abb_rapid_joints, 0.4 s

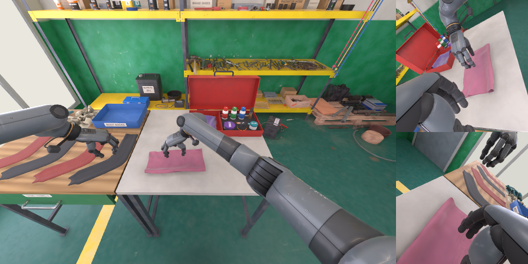R joints 60 7 -47 53 77 -66 -53, 613 116 881, 0 2 -100, -4 100 2, 62, tips 17 8 123, 27 85 125, 6 86 124, -13 40 67. L joints 67 95 -81 99 133 -46 -58, 540 384 978, 0 -1 -100, -55 84 -1, 30, tips 17 -23 124, 26 -70 124, 6 -70 124, -13 -40 67. Torso joints 700. Base. Head 0 42. Camera 134 1 1461, 74 0 -67, 0 -100 0
T_ROB_R: MoveAbsJ [60.3,6.6,-46.5,52.8,77.2,-65.9,-52.6], vmax, fine, tool0;
T_ROB_R: g_MoveTo 61.6;
T_ROB_R: Set_thumb [16.7,7.5,123.4];
T_ROB_R: Set_index [27.1,85.5,124.6];
T_ROB_R: Set_middle [5.6,85.9,124.5];
T_ROB_R: Set_ring [-13.1,40.1,66.8];
T_ROB_L: MoveAbsJ [66.8,95.3,-81.3,98.9,132.9,-46.0,-58.1], vmax, fine, tool0;
T_ROB_L: g_MoveTo 30.1;
T_ROB_L: Set_thumb [16.8,-23.4,123.7];
T_ROB_L: Set_index [25.6,-69.7,124.3];
T_ROB_L: Set_middle [5.6,-70.2,124.4];
T_ROB_L: Set_ring [-13.1,-40.2,66.6];
Set_torso [699.7];
Set_base [0.0,0.0,0.0];
Set_head [0.1,42.1];

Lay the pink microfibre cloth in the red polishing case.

T_ROB_R: MoveAbsJ [60.9,5.9,-46.4,51.3,77.9,-66.4,-54.3], vmax, fine, tool0;
T_ROB_R: g_MoveTo 61.9;
T_ROB_R: Set_thumb [16.8,7.3,123.4];
T_ROB_R: Set_index [26.8,85.7,124.6];
T_ROB_R: Set_middle [5.6,86.1,124.5];
T_ROB_R: Set_ring [-13.3,39.9,66.6];
T_ROB_L: MoveAbsJ [66.6,95.5,-81.1,98.8,133.5,-46.9,-59.1], vmax, fine, tool0;
T_ROB_L: g_MoveTo 29.9;
T_ROB_L: Set_thumb [16.9,-23.4,123.4];
T_ROB_L: Set_index [25.7,-69.6,124.3];
T_ROB_L: Set_middle [5.6,-70.5,124.3];
T_ROB_L: Set_ring [-13.4,-40.0,66.2];
Set_head [0.0,42.0];
